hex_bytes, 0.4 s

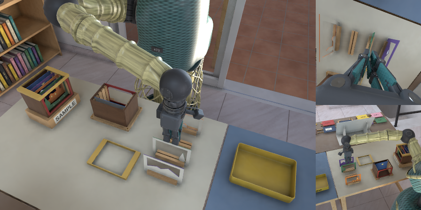R 46 664 480, 0 100 1, -38 1 -92, 6. Camera 804, 0 73 69, 100 0 0

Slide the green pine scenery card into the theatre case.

7FD803876800800801D2E
